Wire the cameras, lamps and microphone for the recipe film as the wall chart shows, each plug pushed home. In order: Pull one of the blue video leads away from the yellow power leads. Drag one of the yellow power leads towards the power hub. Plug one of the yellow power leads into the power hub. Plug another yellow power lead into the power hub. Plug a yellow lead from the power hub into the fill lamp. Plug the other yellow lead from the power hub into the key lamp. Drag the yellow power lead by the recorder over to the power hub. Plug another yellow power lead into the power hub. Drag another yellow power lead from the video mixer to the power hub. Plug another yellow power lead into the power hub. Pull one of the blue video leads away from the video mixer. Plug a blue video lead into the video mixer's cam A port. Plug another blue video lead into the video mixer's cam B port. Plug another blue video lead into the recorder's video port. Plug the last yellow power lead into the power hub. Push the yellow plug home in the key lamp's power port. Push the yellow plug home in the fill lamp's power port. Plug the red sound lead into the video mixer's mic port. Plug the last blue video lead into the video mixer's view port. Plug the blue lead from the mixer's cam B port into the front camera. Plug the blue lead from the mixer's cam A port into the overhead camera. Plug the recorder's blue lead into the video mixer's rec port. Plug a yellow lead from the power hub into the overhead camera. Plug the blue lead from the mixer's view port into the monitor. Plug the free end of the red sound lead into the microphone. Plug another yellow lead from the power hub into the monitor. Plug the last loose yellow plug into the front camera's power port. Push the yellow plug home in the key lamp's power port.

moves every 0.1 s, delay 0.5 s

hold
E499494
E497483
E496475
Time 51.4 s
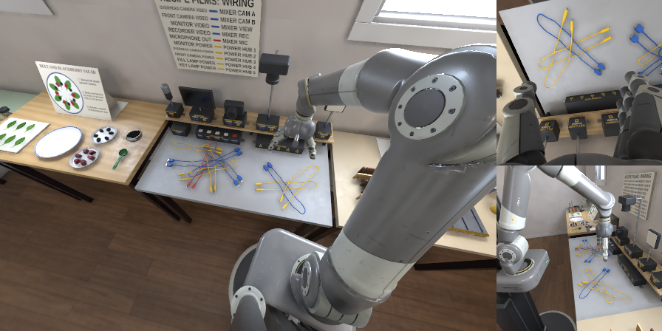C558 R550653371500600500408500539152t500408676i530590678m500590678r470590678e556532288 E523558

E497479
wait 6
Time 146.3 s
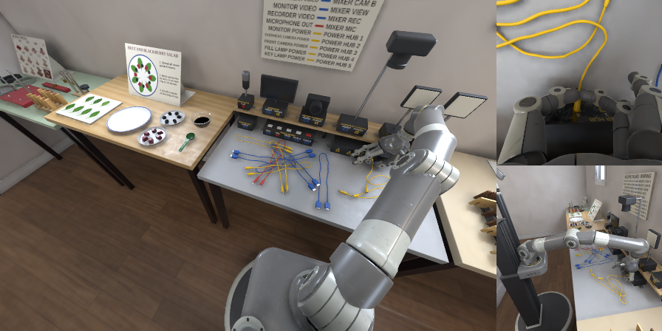C552 R658672390475596492406478525000t500489659i530595676m500509662r470595677e613594320 E516552

Rt500493500i500512490m500510500r500514490
Rt500494500i500510491m500506501r500510492
Rt500495500i500508493m500501501
R500499500t500499500i500503497m500499500
R499495498t500501500i500503497
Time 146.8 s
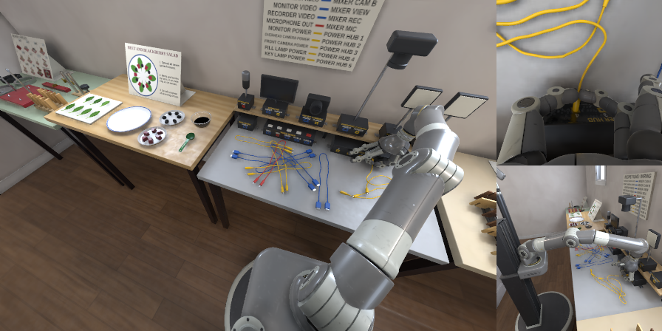C552 R657672389475596492406478524001t500486658i530615666m500510659r470613666e613592318 E516552

R498490495t500502500i500505496
R496484489i500503497
R493482482
R492487479i500505496
R492494480i500503497
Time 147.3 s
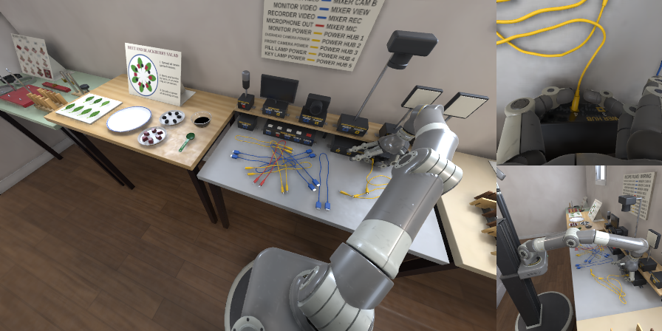C552 R657672389475596492405478524015t500479658i530620661m500517660r470624657e613592318 E516552

R494499484i500507494
R495500490
R498500495i500505496
Ri500503497
hold
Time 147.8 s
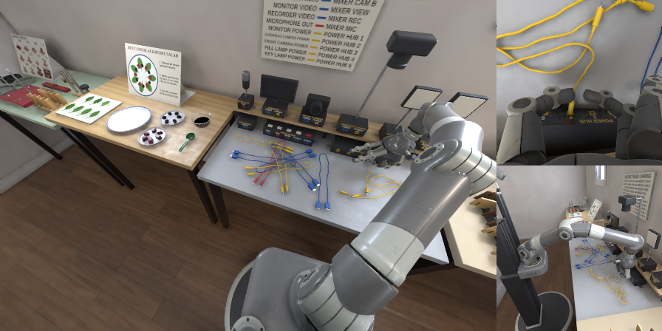C552 R654665381476597492405478524013t500481658i530619662m500517660r470625657e612578312 E516552

hold
R500497500
R500494500
R500491500500501500500
R500490499500503500500
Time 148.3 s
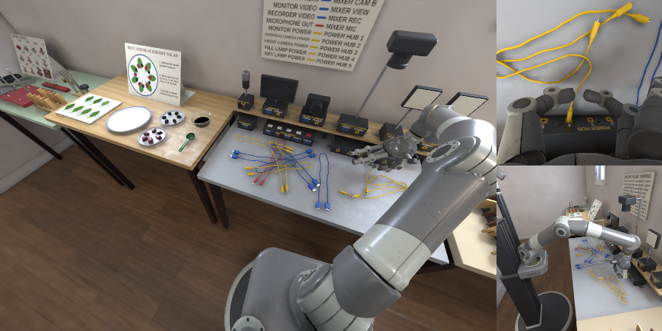C552 R652665377475597492405478524013t500481658i530624658m500517660r470625657e611572307 E516552

R499493498500507500500
R498497496500513499500
R497499495500520498500
R496499493501527498500
R495499491501534498500
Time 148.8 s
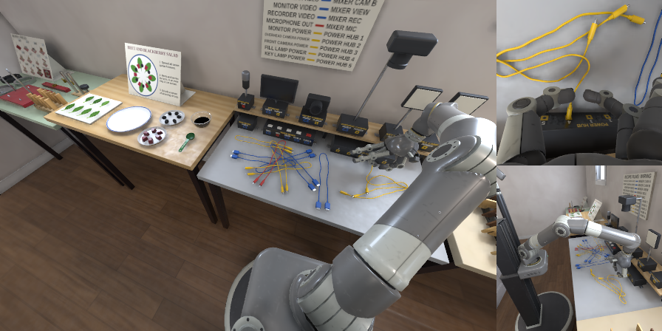C552 R652662377475597492406478525013t500481658i530625657m500517660r470625657e611572307 E516552

R494499490500539497500
R492499489500543497500
R491499489499545497500
R493499489498544497500
R493499490498543497500
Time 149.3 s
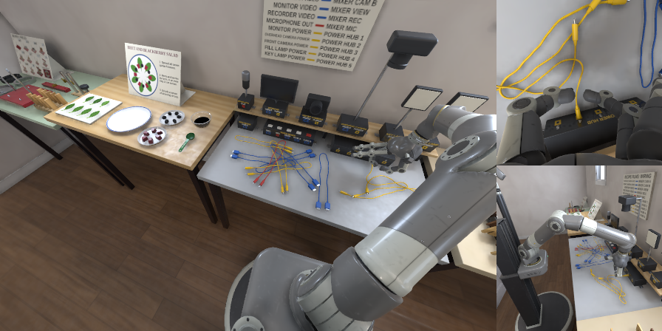C552 R650661375477597502421480558013t500481658i530625657m500517660r470625657e608564302 E516552

R492499491498543498500
R492499490498543498500
R493500491497543499500
R493500491497543499500
R493500491496543500500
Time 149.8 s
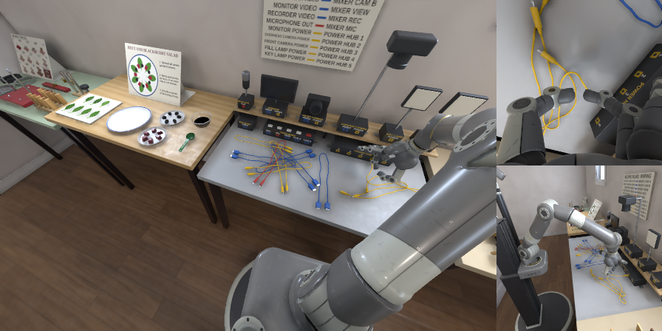C552 R647661369490598514490485598013t500481658i530625657m500517660r470625657e596549294 E516552

R493499491496544501500
R493500491496544501500
R493500492497543501500
R494500493497539501500
R496500493498533502500
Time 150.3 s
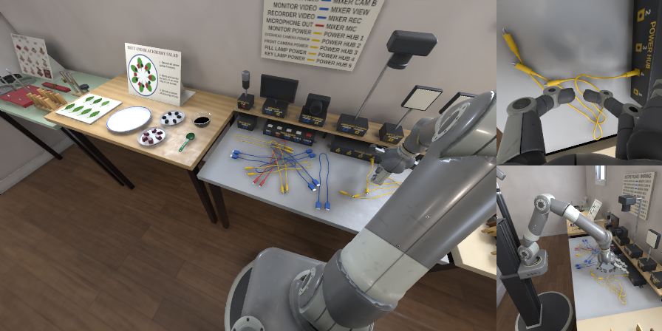C552 R643661364504599512567489573013t500481658i530625657m500517660r470625657e582542295 E516552

R497500495499527501500
R497500496499519501500
R498500498499512501500
R500500499499506501500
R500500499499502500500
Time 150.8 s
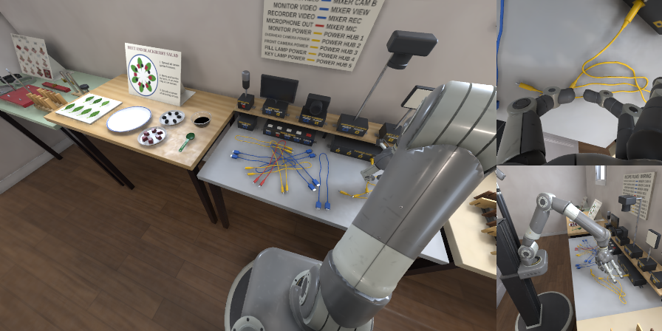C552 R640660359507600501600493502013t500481658i530625657m500517660r470625657e573541300 E516552

hold
hold
hold
R500502500
R500506499500501500500
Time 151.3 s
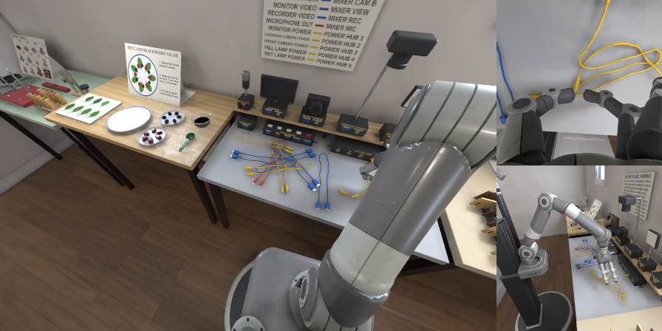C552 R639660357505600498597495475013t500481658i530625657m500517660r470625657e571542302 E516552

R500513499
R500519499501502500500
R500522499
R500523499500501500500
R500523500500501500500
R500521500
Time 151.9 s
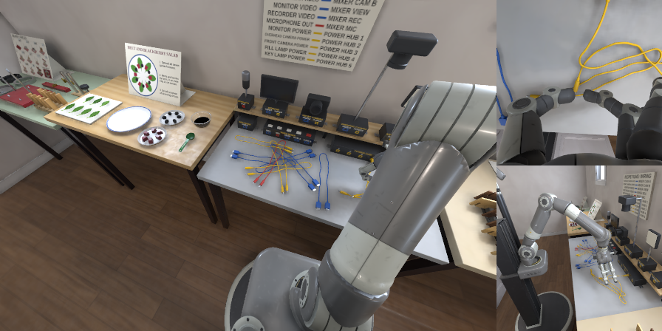C552 R639662357505600498597494475013t500481658i530625657m500517660r470625657e571542303 E516552

R500514500
R500507499
R500503500
hold
Rt500504501m500497501
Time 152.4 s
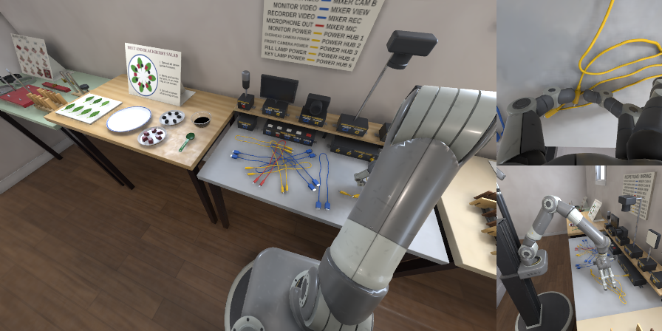C552 R639674357505600498596495472013t500481658i530625657m500517660r470625657e574546308 E516552

Rm500496501
Rt500504501
Rt500504500m500501500
R498503500t500504500
Rt500499500m500499500
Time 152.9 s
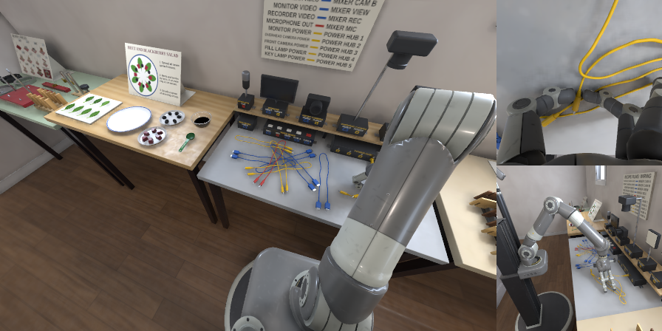C552 R639677357505600498596495472012t500481657i530625657m500516659r470625657e575548309 E516552

R499503501t500500499i500497502m500494499r500498502
R501503504i500495504r500496504
R503502508i500495504r500495504e506504503
R505500513t500501500i500497503r500497502
R507496515i500497503m500498500
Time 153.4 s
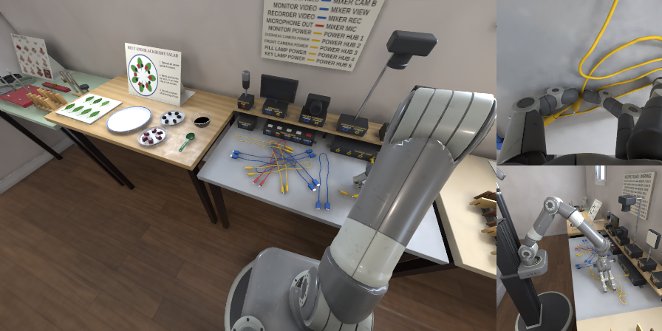C552 R639677357505600498596494472006t500487657i530625657m500516659r470625657e575547309 E516552

R505488512t500502500m500498500r500498501
R503481507t500503499i500497502m500497499r500497502
R501482503t500503499m500497499r500497503
R500488501t500504501i500507494m500498502r500506495
R500494500m500498502
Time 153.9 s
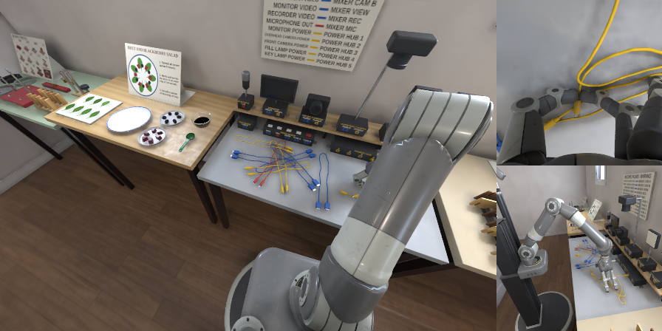C552 R641677361505600498596495472000t500486657i530620661m500510658r470620661e576549311 E516552

Rt500503498i500505496m500494497r500504496
Rt500511492i500494505m500482488r500495504
Rt500508495m500487492r500492506
R500498500t500504498i500492506m500494497r500492506
R500493500t500499500i500492506m500499500r500492506
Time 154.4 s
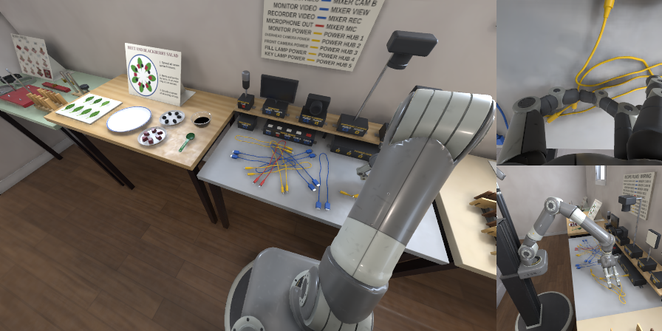C552 R642670364505600498596495472000t500489657i530620661m500509659r470620661e575548310 E516552

R500487500i500492506m500499500r500492505
R500481499500499500500i500492505m500499500r500494504
R500480497500498500500i500495503m500499499r500496503
R500487496500495500500i500499501
R500495495499490500500i500501499r500500501
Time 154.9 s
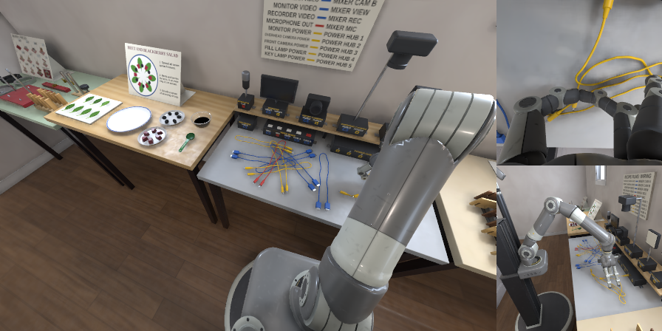C552 R642669364505600498596495472000t500490657i530616664m500508659r470615664e575548310 E516552

R501499495499485499500i500502499r500501500
R502500495500480499500i500501499
R503500496500475499500
R506500497499470499500
R506500497499465499500
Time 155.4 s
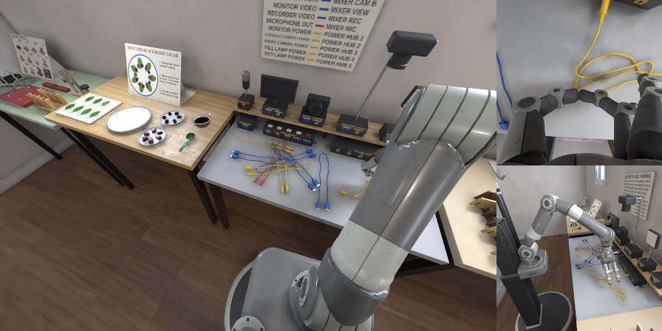C552 R642661362505600499597495478000t500488657i530609669m500509659r470609669e573545306 E516552

R508500498500461498500r500500499
R509500498501460498500
R509500500501460499500
R510499502501459499500
R511500503502459498500r500501500
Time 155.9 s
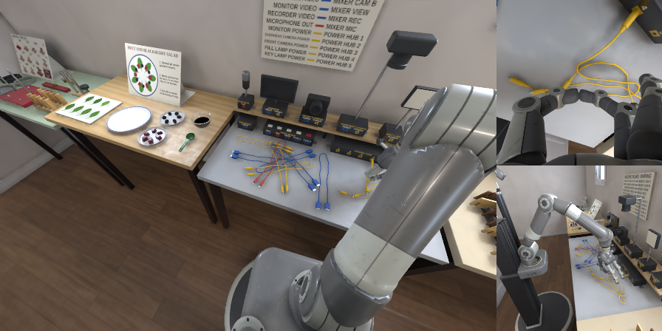C552 R644661360507600501596493526000t500488657i530610668m500509659r470610668e576543301 E516552

R511500504502459498500t500502499
R512500506502459499500
R513500508502459499500
R513501508502459500500
R513500510502459500500
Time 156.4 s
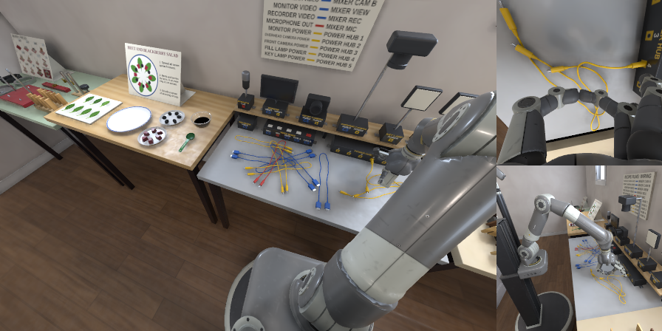C552 R650661361507599509542489590000t500488657i530610668m500509659r470610667e584542294 E516552

R515500512502459500500
R515500514502460500500
R515500514502462501500
R513500513502465501500
R512501513502469501500
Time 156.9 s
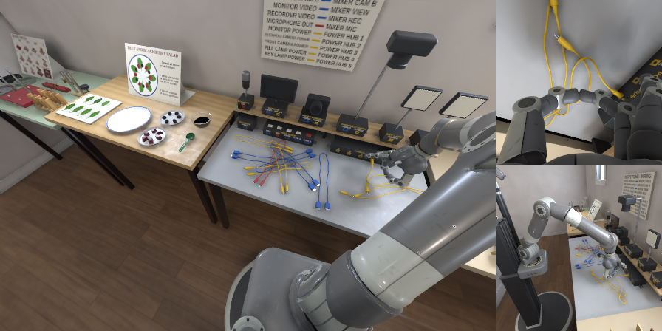C552 R656661364499599515472486595000t500488657i530610668m500509659r470611668e594546291 E516552

R510501513501475501500
R509501511501480500500
R507502510501486500500
R505505508501491500500m500498500
R503515506500495500500
